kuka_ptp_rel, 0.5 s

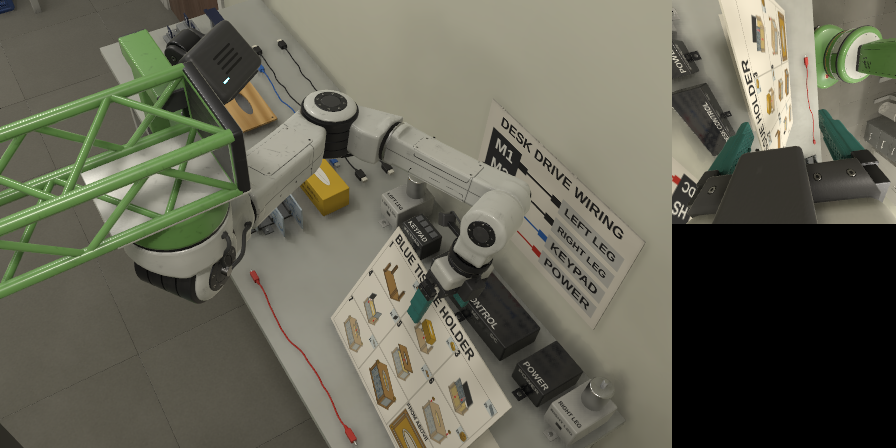R joints -34 81 92 101 -92 -99 25, 705 -125 328, -24 7 -97, -97 4 25, 94. Torso joints 601. Base. Camera 220 -578 1370, 32 53 -79, 86 -51 0

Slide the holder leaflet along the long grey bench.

PTP_REL {A1 0.14, A2 -0.01, A3 0.02, A4 -0.11, A5 0.01, A6 0.00, A7 -0.03}
SET_base({forward 4.2, left -18.5, turn_left -0.58})
